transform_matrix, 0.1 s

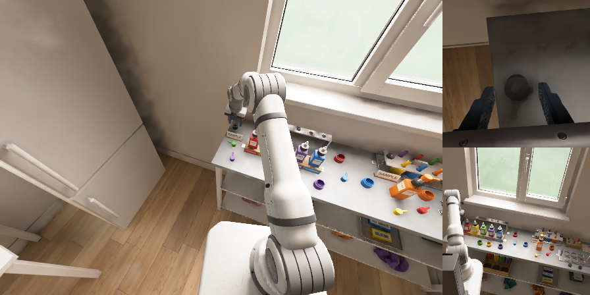R 741 165 42, 16 -4 -99, -25 -97 0, 54. Base. Camera -1 159 750, 61 7 -79, 12 -99 0
matrix: 0.955 -0.251 0.160 0.741 -0.248 -0.968 -0.038 0.165 0.165 -0.003 -0.986 0.042; gripper: 0.054
base: 0.000 0.000 0.000

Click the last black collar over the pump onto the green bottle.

matrix: 0.955 -0.250 0.161 0.741 -0.248 -0.968 -0.037 0.165 0.166 -0.005 -0.986 0.040
